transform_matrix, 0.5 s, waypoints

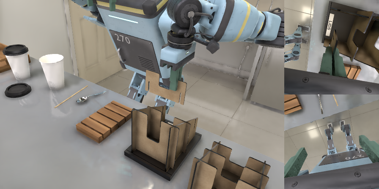R 298 24 331, 0 0 -100, 0 -100 0, 110. L 372 408 173, 0 -1 -100, 100 7 0, 2. Base. Camera 879 696 497, -66 -53 -53, -64 77 3
right matrix: 1.000 0.001 0.001 0.298 0.001 -1.000 0.001 0.024 0.001 -0.001 -1.000 0.331; gripper: 0.110
left matrix: -0.073 0.997 0.000 0.372 0.997 0.073 -0.008 0.408 -0.008 0.000 -1.000 0.173; gripper: 0.002
base: 0.000 0.000 0.000

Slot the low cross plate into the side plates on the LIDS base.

right matrix: 1.000 0.001 0.001 0.297 0.001 -1.000 0.001 0.024 0.001 -0.001 -1.000 0.332
left matrix: -0.073 0.997 0.002 0.368 0.997 0.073 -0.001 0.462 -0.001 0.002 -1.000 0.156; gripper: 0.000
